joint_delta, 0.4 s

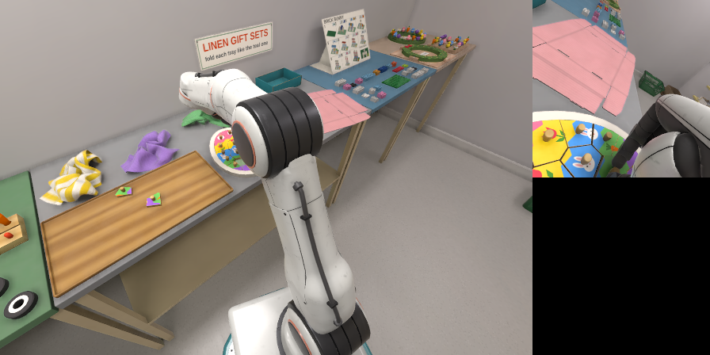R joints -13 26 85 -70 98 82, 660 -20 49, 0 -7 -100, 2 -100 7, 0, tips 22 51 176, 23 79 178, 9 64 89, -15 61 80, -31 60 72. Torso joints 357. Base. Camera 17 132 583, 64 -21 -74, -31 -95 0

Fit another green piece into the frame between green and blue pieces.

R501504501502494506500t502510497i502491497m500500500r500500500l501499500 B500500500
